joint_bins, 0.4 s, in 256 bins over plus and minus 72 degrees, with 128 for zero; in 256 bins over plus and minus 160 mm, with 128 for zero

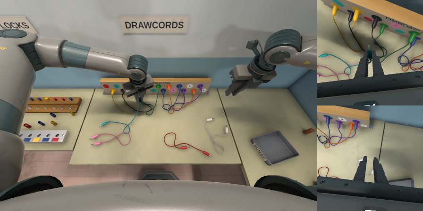R joints 97 67 -99 131 -100 81 -115, 503 -333 207, 20 0 -98, 0 -100 0, 20. L joints 87 27 -105 117 -109 84 -57, 538 102 103, 17 11 -98, 49 -87 -1, 12. Torso joints 796. Base. Head 0 56. Camera 127 -2 663, 56 0 -83, 0 -100 0

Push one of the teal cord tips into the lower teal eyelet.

128 128 128 128 128 128 128 40 125 118 124 106 127 112 81 0 129 128 128 128 128 128
